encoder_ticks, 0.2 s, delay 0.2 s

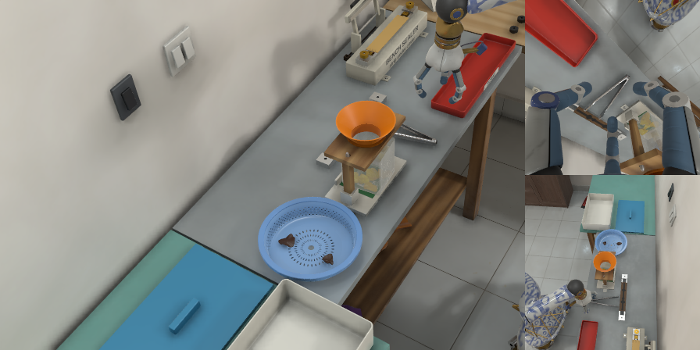R joints 27 59 79 91 -60 77 -61, 546 161 150, 5 3 -100, -48 88 0, 68, tips 0 -42 146, 36 21 147, -37 21 146. Torso joints 492. Base. Camera -343 1258 1330, 60 -36 -72, -62 -78 -12
2357,2723,2946,3080,1362,2929,1359,68,0,-42,146,36,21,147,-37,21,146,492,0,0,2048

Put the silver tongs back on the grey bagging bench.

2370,2716,2952,3087,1371,2935,1352,68,0,-42,146,36,21,147,-37,21,146,492,0,0,2048
